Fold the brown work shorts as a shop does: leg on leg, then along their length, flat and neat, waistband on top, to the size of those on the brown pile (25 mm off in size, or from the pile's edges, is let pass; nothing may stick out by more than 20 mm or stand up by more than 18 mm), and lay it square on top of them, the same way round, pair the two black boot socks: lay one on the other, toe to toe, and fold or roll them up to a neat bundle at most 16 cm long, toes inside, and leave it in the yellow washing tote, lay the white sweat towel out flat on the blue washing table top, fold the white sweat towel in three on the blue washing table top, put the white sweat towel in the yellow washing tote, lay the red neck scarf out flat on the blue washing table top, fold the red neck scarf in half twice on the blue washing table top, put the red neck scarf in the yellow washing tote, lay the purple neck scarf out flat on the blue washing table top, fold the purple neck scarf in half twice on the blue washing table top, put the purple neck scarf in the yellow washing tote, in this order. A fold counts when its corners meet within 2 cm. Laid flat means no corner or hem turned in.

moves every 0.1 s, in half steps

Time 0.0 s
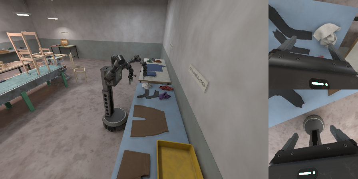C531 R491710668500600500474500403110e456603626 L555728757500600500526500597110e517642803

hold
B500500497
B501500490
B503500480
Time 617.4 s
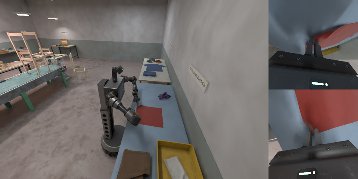C531 R508787526546586520589456486011e508706454 L523787610525571434588455485011e501718717

R498500500500502512514 L498496502504502501518
R496500499499502516500 L499496504507502503500
R496498499499500520508 L498496502509502505520
R494496499499500520500e512468510 L494494503513504508500
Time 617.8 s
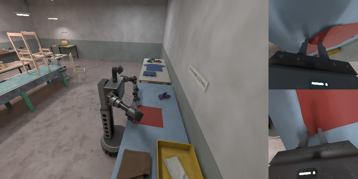C531 R508787526535591520593467485032e514697459 L522787611522575437589458482033e504716716

R495494497499502520508e502482502 L492492503520506511507
R495494497499502520500 L495490505524506512500
R497492496499500518505 L497490507524506512506
R497492496499500516500 L497492509524506510500
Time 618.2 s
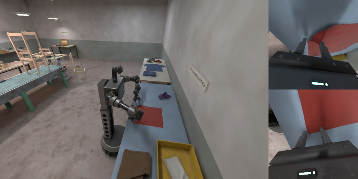C531 R507786525523595519597480485045e514693459 L521785612513585449591469472046e515712710

R497490496499500516504 L495492507522506511503
R499492496500500512500 L495492505518504509500
R499492496500500510500 L497492505515502506500
L498494502511502504500
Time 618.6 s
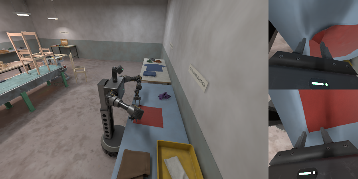C531 R507784524514597519598488484049e514688458 L520783613508591459591477467049e525707702

R500496500501500504500 L498496502507502503500
L500500502
hold
hold
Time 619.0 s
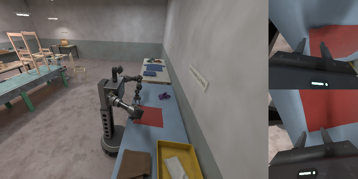C531 R507784524513597519598490484049e514687458 L520783613507592461591479466049e527705700

hold
R500496500 L500496500
R500482500e502482502 L500482500e500480500
R500464500e502464502 L500464500e500462500
R498452500e502452502 L500450500e502452500
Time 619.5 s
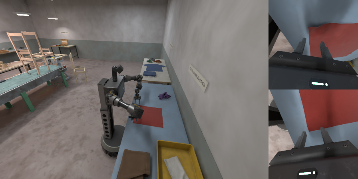C531 R507780524513597519598490484049e514683458 L520779613507592461591479466049e527701700

R498450500e502452502 L498450500e504454499
R500460500e502460502 L498460500e502460500
R500462500e500462502 L500462498e500462500
R500470500e500470500 L502470498e496468501
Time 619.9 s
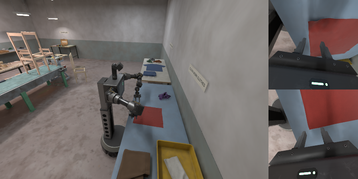C531 R507771524513597519598490484049e514674458 L520770613507592461591479466049e528693700

L500484500e496480501
hold
hold
hold
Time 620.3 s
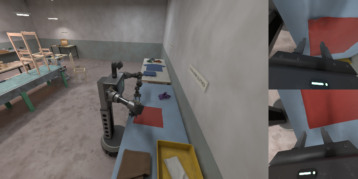C531 R507769524513597519598490484049e514673458 L520768613507592461591479466049e527690700

hold
hold
L500498498502502500500
L504500497504504499496
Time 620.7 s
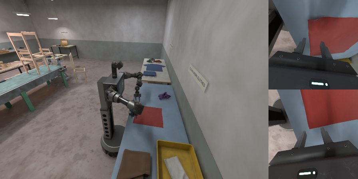C531 R507769524513597519598490484049e514672458 L520768613507592461591479465049e527690700

L507502495506508501500
L509504494510510500490
L511504494514514498500
L513508492516520497492
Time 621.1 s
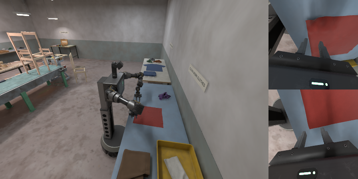C531 R507769524513597519598490484049e514672458 L522769612505594467588481457039e532689693

L515514492520524499500
L517520491524526500492
L517526491526528500500
L515530492526528498491
